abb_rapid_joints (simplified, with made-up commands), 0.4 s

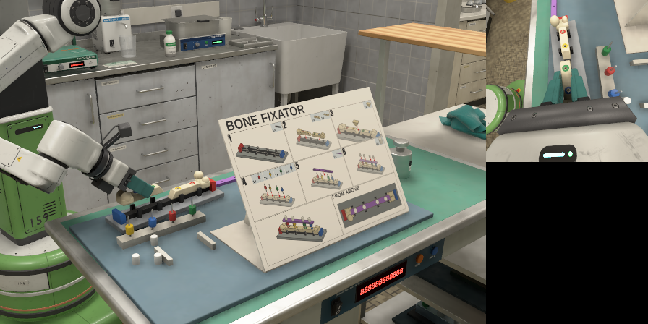R joints 96 64 -108 103 -71 68 -84, 667 -74 83, 8 74 -67, 99 -10 0, 19. Torso joints 474. Base. Camera 1583 -734 599, -63 68 -38, 73 68 0
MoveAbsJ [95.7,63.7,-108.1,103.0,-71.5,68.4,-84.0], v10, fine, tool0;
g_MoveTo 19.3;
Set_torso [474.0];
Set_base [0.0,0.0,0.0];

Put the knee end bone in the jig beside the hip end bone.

MoveAbsJ [95.2,62.9,-108.8,101.9,-72.2,67.9,-84.6], v30, fine, tool0;
g_MoveTo 0.1;
Set_base [0.0,-0.1,0.0];
